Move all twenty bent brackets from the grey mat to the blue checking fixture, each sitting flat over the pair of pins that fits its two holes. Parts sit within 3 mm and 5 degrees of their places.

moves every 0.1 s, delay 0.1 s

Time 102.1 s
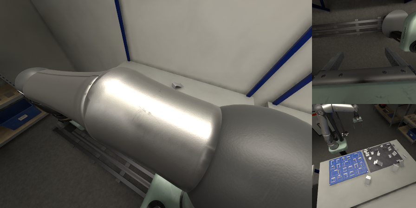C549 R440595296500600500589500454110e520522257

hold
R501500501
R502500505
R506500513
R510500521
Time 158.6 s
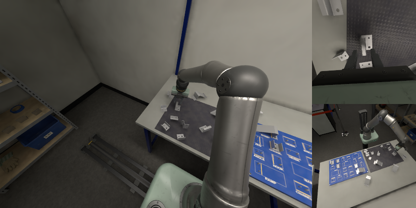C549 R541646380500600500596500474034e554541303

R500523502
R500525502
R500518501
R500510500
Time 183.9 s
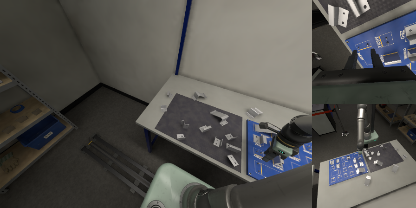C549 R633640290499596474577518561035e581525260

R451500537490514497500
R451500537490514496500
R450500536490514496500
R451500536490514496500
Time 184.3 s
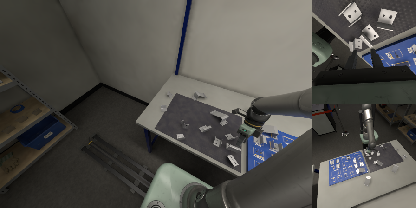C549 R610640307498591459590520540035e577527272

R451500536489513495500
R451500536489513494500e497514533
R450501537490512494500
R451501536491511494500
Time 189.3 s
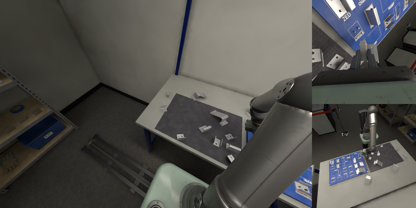C549 R645637296529579446538439431016e576532283

R558501475510511483500
R558501475510511483500
R558501474510512483500
R558500475511511484500
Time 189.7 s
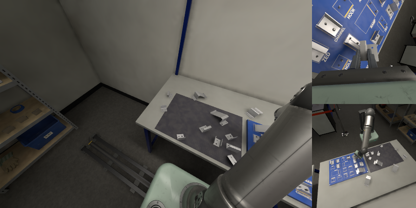C549 R671638285539578452508445417016e584535283

R558501475511511485500
R558501475511511485500
R558501475511510485500
R558501475511510486500
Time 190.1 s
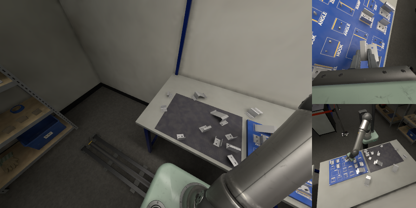C549 R697638273548576457483460410016e596541283

R558502475511509487500
R558503475511508488500
R558504475511508488500
R558506475510508489500
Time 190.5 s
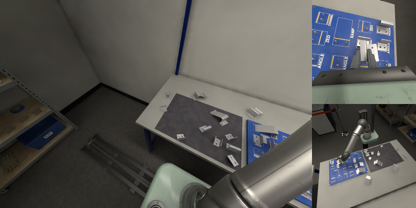C549 R722639262556574463464481409016e611551279

R556508476509507490500e537530479
R550512478508506491500
R542515482507504493500
R528518490505502495500
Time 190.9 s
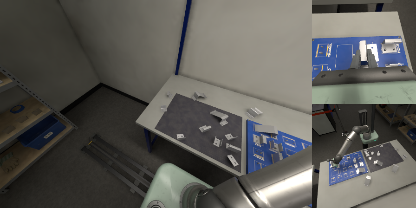C549 R744644252561571465454497411016e626565270

R514518495503501497500
R505512500
hold
hold
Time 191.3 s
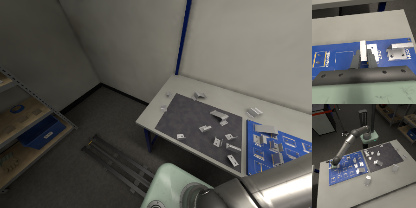C549 R748649250563570467453500412016e629569269

hold
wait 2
R500507500
R500513500
R500513500
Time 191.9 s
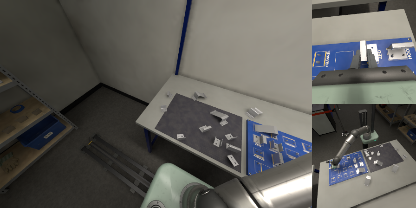C549 R748651251563570467453500412016e630571270

R500509500
R500507500
R500507500500500501500
hold
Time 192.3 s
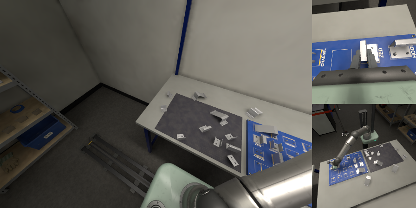C549 R748655251563570467453500412016e630573270

hold
hold
R500500500500500500512
hold
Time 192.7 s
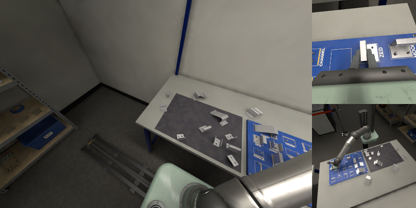C549 R748655250562571467453499412029e630573271

hold
hold
R496495503
R489485507
R476477514500499502500
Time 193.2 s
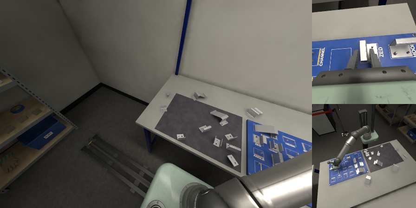C549 R747654252562571467453500412028e628570272

R461475522500499503500
R451479528500498504492
R447485531500498505500
R445490531500498505500e462468514
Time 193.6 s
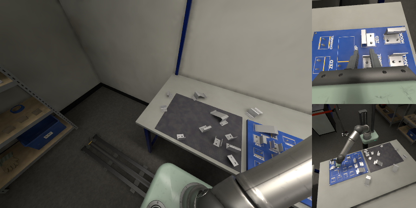C549 R729644261560573469456498410028e613553279

R444493533499497506500
R444495532499497506500
R443498532500498506500
R443500533500497506500
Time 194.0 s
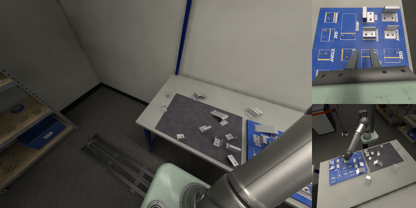C549 R703641275556578471460494408020e595541284

R443500533500497507500
R443501533500497507500
R443501533501496507500e471484496
R443501533501496507500e473485493
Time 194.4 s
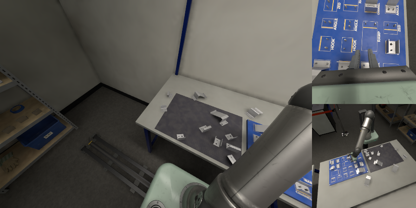C549 R678641290550583474466491406020e580533284

R443502533500496507500e474487493
R443502534500496507500
R443501533501496507500
R443501533501496507500
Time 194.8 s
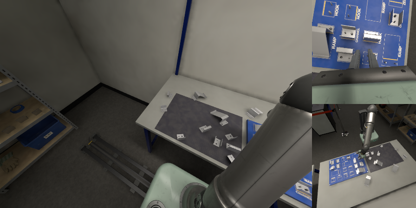C549 R652641304543588478473488404020e569528281

R443501534501496507500
R443501534501496507500
R443501533501495507500
R443501533501495507500
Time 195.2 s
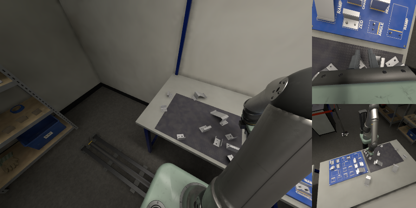C549 R627641318535592481481487403020e561526279

R443501533501496506500
R443501534502496506500
R443501534502495507500
R444500533501495506500
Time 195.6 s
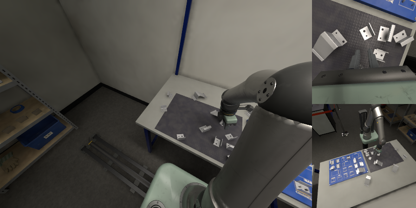C549 R601642332528595486489488401020e555526280

R444500533502495506500
R443501533502496506500
R444501532502496506500
R444501533502495505500
